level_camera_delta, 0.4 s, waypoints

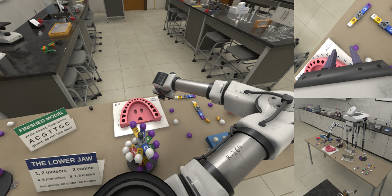R 106 533 529, 19 87 46, 91 1 -41, 40. Base. Head -13 46. Camera 655, 0 72 70, 100 0 0

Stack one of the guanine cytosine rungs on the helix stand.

R500500500500499500500 B507469500 E505499
